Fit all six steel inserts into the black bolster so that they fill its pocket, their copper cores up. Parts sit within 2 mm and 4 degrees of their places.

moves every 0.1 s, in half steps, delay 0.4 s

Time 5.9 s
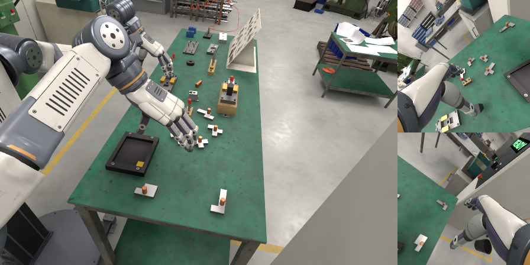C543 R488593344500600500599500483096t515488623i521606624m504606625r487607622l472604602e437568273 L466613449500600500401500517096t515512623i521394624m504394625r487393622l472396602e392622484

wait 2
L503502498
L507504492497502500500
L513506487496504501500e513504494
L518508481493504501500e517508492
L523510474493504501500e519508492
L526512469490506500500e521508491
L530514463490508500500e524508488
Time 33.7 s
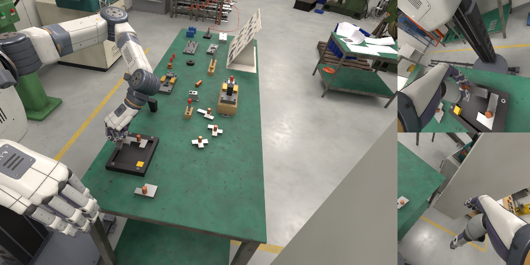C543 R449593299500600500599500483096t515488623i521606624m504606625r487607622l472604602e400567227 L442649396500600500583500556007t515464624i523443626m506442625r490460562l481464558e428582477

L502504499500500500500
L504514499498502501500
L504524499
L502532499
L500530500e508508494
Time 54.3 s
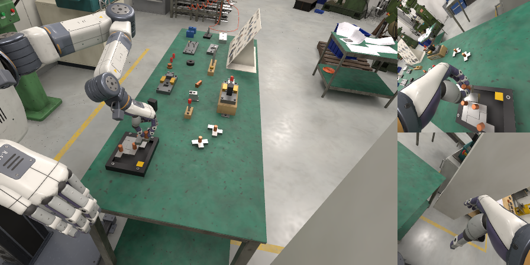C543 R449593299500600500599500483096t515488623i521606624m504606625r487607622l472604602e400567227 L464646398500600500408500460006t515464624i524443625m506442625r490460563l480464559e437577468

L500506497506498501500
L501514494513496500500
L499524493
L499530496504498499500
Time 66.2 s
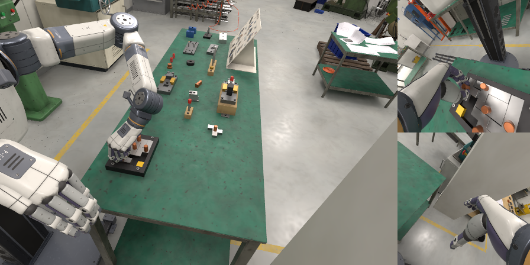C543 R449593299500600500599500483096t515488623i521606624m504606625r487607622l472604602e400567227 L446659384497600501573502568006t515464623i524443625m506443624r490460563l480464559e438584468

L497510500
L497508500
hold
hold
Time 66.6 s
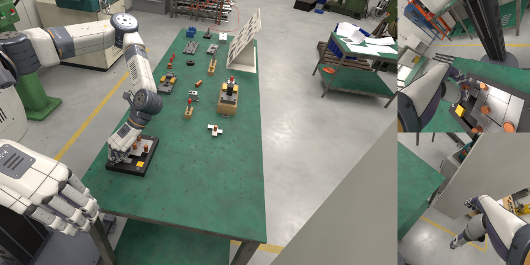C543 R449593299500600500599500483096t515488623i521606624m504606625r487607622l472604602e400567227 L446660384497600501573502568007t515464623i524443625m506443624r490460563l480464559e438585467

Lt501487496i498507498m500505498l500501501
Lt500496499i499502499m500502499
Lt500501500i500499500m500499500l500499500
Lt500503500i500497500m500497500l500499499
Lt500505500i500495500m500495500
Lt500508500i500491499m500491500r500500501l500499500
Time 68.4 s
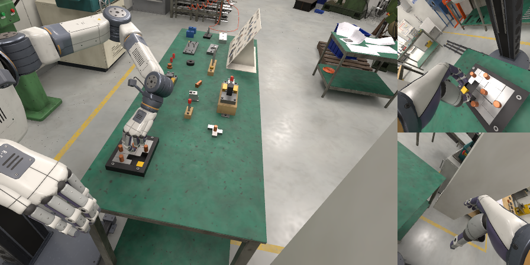C543 R449593300500600500599500483096t515488623i521606624m504606625r487607622l472604602e400567227 L462651394497600499545502589025t515473624i524433625m506433625r490460566l479461559e429581476

L584502551502436499500
L586500549503434498500
L586500549503436498500
L587498551500436497500
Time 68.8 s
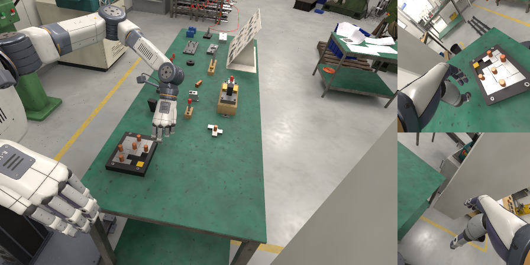C543 R449593299500600500599500483096t515488623i521606624m504606625r487607622l472604602e400567227 L481650405498600499500501600025t515473624i524433625m506433625r490460566l479461560e424581479

L590500551500436497500
L592502552502436499500e523482481
L594502553504438499500e534478473
L594504553504442499500e536484468
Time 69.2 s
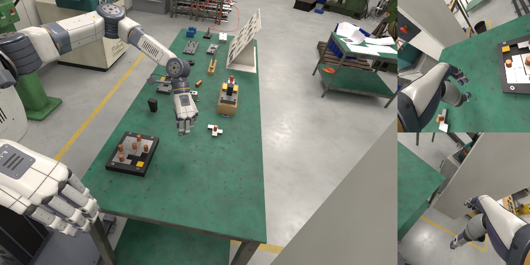C543 R449593299500600500599500483096t515488623i521606624m504606625r487607622l472604602e400567227 L499650416499600499454500589025t515473624i524433625m506433625r490460566l479461560e424580479

L588512550503448498500e538500467
L566524537502462499500e532512472
L540534522502476499500
L520528509502488499500
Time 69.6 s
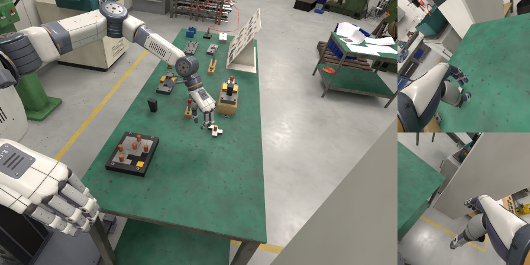C543 R449593299500600500599500483096t515488623i521606624m504606625r487607622l472604602e400567227 L519651427499600500420500560025t515473624i524433625m506433625r490460566l479461560e431577474

hold
hold
hold
L500510500t500498500i500503500m500504500
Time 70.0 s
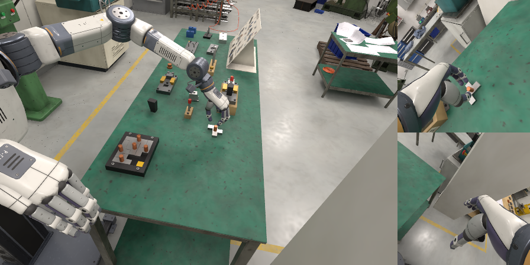C543 R449593299500600500599500483096t515488623i521606624m504606625r487607622l472604602e400567227 L531656434500600500407500538025t515473624i524433625m506433625r490460566l479461560e436580469

L500522500t500497500i500505500m500505500
L502530499t500497501m500505500
L502528499t500497501i500505500m500505500
L500522500t500497500i500505500m500505500
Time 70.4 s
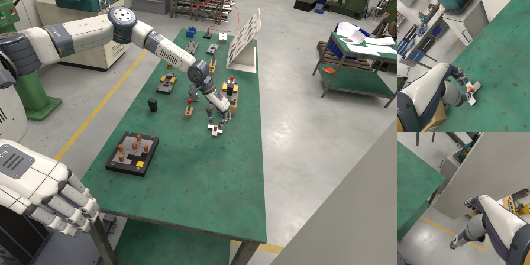C543 R449593299500600500599500483096t515488623i521606624m504606625r487607622l472604602e400567227 L531656434500600500407500537025t515473624i524433625m506433625r490460566l479461560e436580469

L498514501t500495500i500505500m500505500
L500508500t500494500i500505500m500505500
L500502500i500505500m501500500
Lt500496499i499502499m500502499
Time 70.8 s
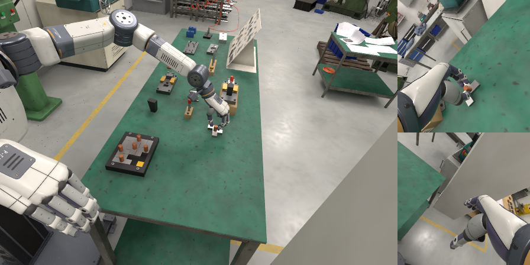C543 R449593299500600500599500483096t515488623i521606624m504606625r487607622l472604602e400567227 L531662434500600500407500537017t515470625i524438625m506438625r490460566l479461560e437582468

Lt501488496i498505498m500506497r500500498l500499498
Lt502482493i498508496m499510495r500500497l501500497
Lt501485494i499507497m500508496
Lt501486495r500500498l502502499
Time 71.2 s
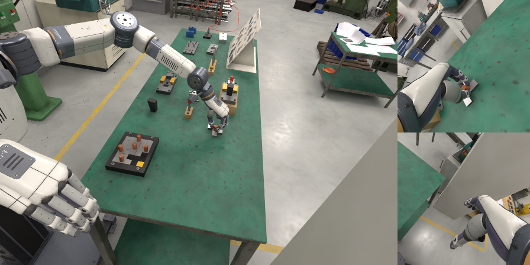C543 R449593299500600500599500483096t515488623i521606624m504606625r487607622l472604602e400567227 L531663434500600500407500537009t515467625i524443626m506443626r490460566l479461560e438583468

hold
Li498506498
Ll501501501
Ll501501501
hold
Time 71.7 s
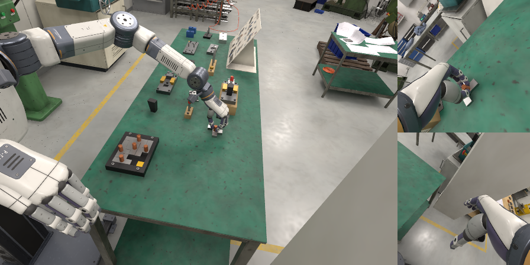C543 R449593299500600500599500483096t515488623i521606624m504606625r487607622l472604602e400567227 L531664434500600500407500537007t516465624i524443625m506443625r490460563l480463558e438583468

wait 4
L500478500
L496454498
L485430491500510500500e483472517
L469422481500522500500e475472523
L443436464500536500500e464484532
L422464450500546500500e462496533
L408486443500554500500e461504531
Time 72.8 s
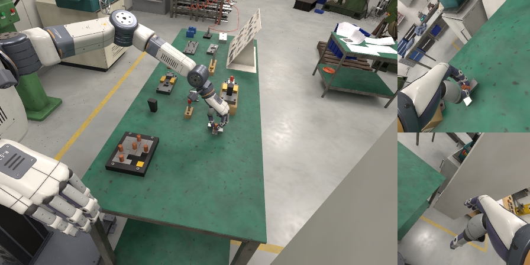C543 R450593299500600500599500483096t515488623i521606624m504606625r487607622l472604602e400567227 L531658434500600500407500538007t516465624i524443625m507443625r490460563l480463558e435580470

L408492440498558501500e470510524
L406498440500562503500e478514517
L406500440498564501500e480508513
L406500440498564501500e491508507
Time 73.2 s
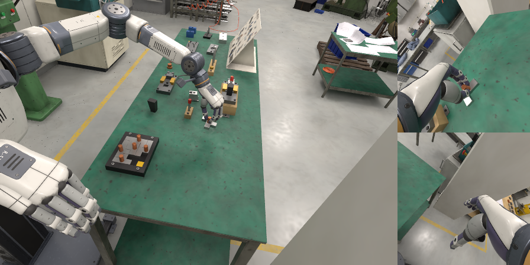C543 R449593299500600500599500483096t515488623i521606624m504606625r487607622l472604602e400567227 L520648428500600501418500558007t516465624i524443625m507443625r490460563l480463558e429578475

L407500441500564503500e497508502
L407498441498564501500e500500500
L404502441498564501500
L406498440500562500500
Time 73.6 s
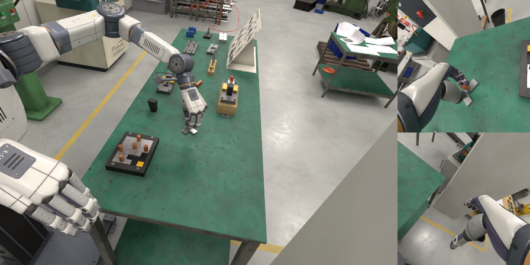C543 R449594299500600500599500483096t515488623i521606624m504606625r487607622l472604602e400568227 L499647414501600500455500589007t516465624i524443625m507443625r490460563l480463558e423580480

L406500440501560502500
L410502442500552503500
L415506445500546503500
L433514458498534501500e522498483
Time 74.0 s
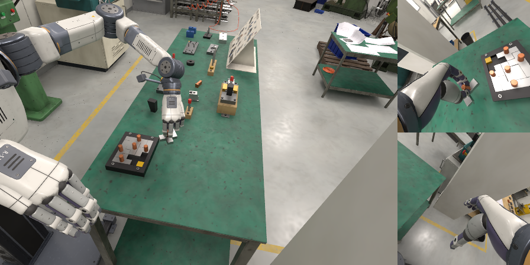C543 R449593299500600500599500483096t515488623i521606624m504606625r487607622l472604602e400567227 L479647402501600500500500600007t516465624i524443625m507443625r490460563l480463558e424581479

L456518471500522500500
L479512486500510500500
hold
hold
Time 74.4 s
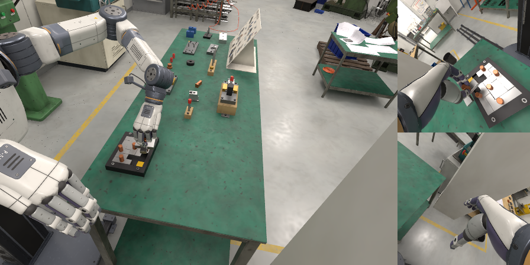C543 R449593299500600500599500483096t515488623i521606624m504606625r487607622l472604602e400567227 L461648390500600500536499593007t516465624i524443625m507443625r490460563l480463558e428581476

hold
L501506502498502497500
L501514502496504495500
L498524501496502495500
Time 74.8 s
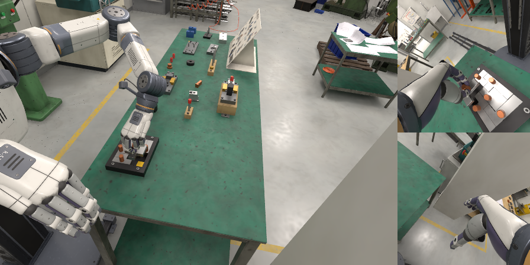C543 R449593299500600500599500483096t515488623i521606624m504606625r487607622l472604602e400567227 L457650387500600500542499591007t516465624i524443625m507443625r490460563l480463558e430581475

L500528500
L500526500
L500518500
L500510500
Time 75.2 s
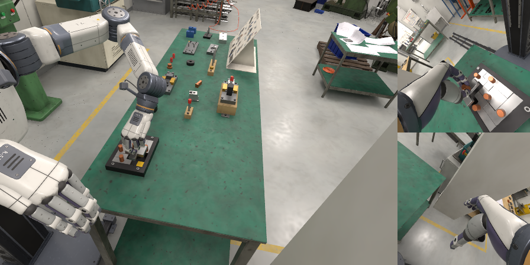C543 R449593299500600500599500483096t515488623i521606624m504606625r487607622l472604602e400567227 L457653388502600499544500590007t516465624i524443625m507443625r490460563l480463558e429583476

L500506500
L500504500
L500502500
L500500500
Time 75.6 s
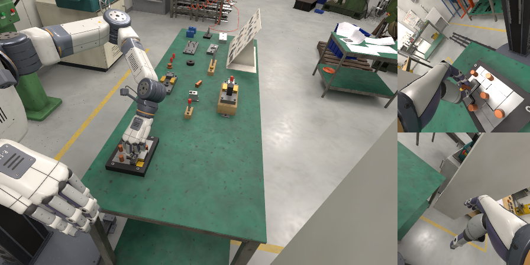C543 R449593299500600500599500483096t515488623i521606624m504606625r487607622l472604602e400567227 L457658388503600498543500590007t516465624i524443625m507443625r490460563l480463558e430584475

hold
hold
L499504498
L499508498
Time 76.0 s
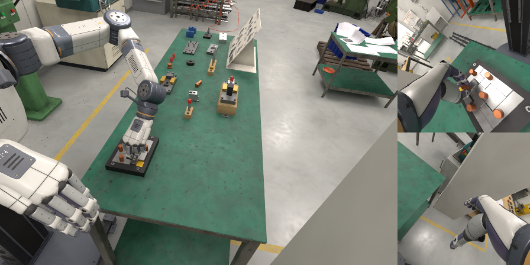C543 R449593299500600500599500483096t515488623i521606624m504606625r487607622l472604602e400567227 L457659388503600498543500590007t516465624i524443625m507443625r490460563l480463558e430585475

L500510500
L500508500
hold
hold
Lt501489497i499505499m500506498l500501501
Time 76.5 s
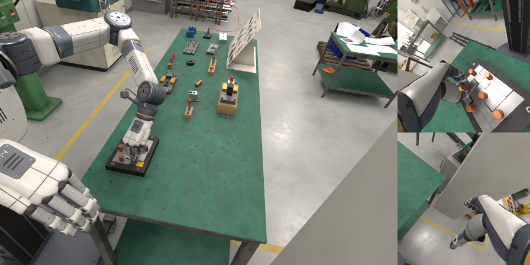C543 R449593299500600500599500483096t515488623i521606624m504606625r487607622l472604602e400567227 L457660388503600498543500590007t516465624i524443625m507443625r490460563l480463558e430585475

Lt500496499i500502499m500502499
Lt500501500i500499500m500499500l500499500
Lt500503500i500497500m500497500l500499499
Lt500505500i500495500m500495500
Lt500508500i500490500m500490500r500500502l500499501
L500498500t500504500i500494500m500494500l500499501
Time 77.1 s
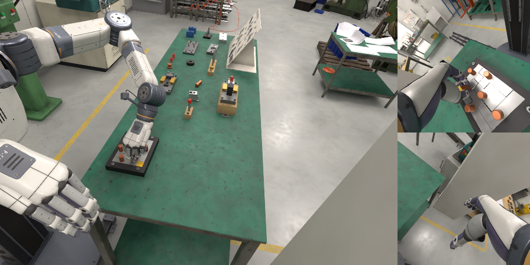C543 R449593299500600500599500483096t515488623i521606624m504606625r487607622l472604602e400567227 L457661387503600498543500590009t516466624i524443625m507442625r490460563l480464559e430586475

L500480500t500513500i500485500m500486500l500498501
L500458500t500523500i500477500m500478500r500500502
L501430502t499533500i500467500m499472501e491472505
L500410503501500502500t500527499i500470498m499469499l500499501
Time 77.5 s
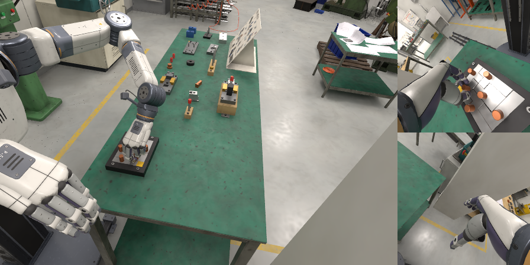C543 R449593299500600500599500483096t515488623i521606624m504606625r487607622l472604602e400567227 L457661388503600498543500590024t516473624i524434625m507434625r490460564l479463559e430585475

L502396509502500503500t500519497m500479499
L503396520t500509498
L509416547502500503500
L512444570
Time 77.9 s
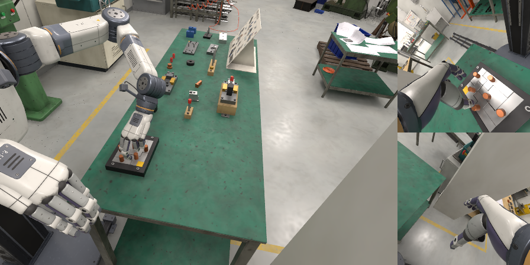C543 R449593299500600500599500483096t515488623i521606624m504606625r487607622l472604602e400567227 L457647388503600498543500590085t515503625i524402626m506405626r490460566l479461559e428581476

L513472571501500504500
L512492560e469502519
L507500535e483496508
hold
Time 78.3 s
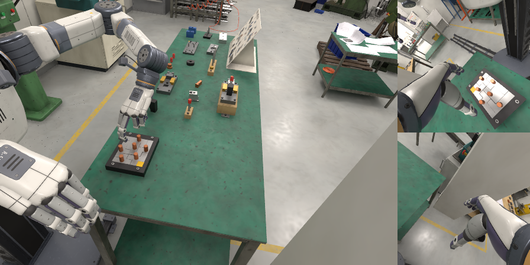C543 R449593299500600500599500483096t515488623i521606624m504606625r487607622l472604602e400567227 L458630397502600500543500590096t515512623i524395624m507394625r490460566l479461560e421578481

L500500500
hold
hold
hold
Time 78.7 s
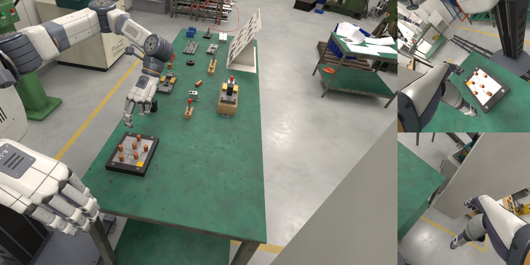C543 R449593299500600500599500483096t515488623i521606624m504606625r487607622l472604602e400568227 L460629405500600499543500590096t515512623i524395624m507394625r490460566l479461560e417578483

hold
hold
hold
hold
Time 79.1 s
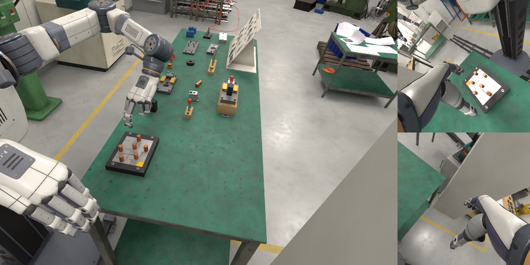C543 R449593299500600500599500483096t515488623i521606624m504606625r487607622l472604602e400568227 L460629405500600500543500590096t515512623i524395624m507394625r490460566l479461560e417578483

hold
hold
hold
hold
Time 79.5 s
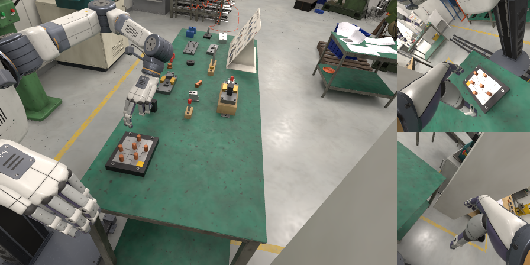C543 R449593299500600500599500483096t515488623i521606624m504606625r487607622l472604602e400568227 L460629405500600500543500590096t515512623i524395624m507394625r490460566l479461560e417578483

hold
hold
hold
hold
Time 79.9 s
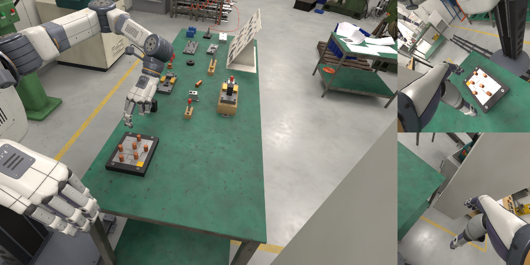C543 R449593299500600500599500483096t515488623i521606624m504606625r487607622l472604602e400568227 L460629405500600500543500590096t515512623i524395624m507394625r490460566l479461560e417578483

done
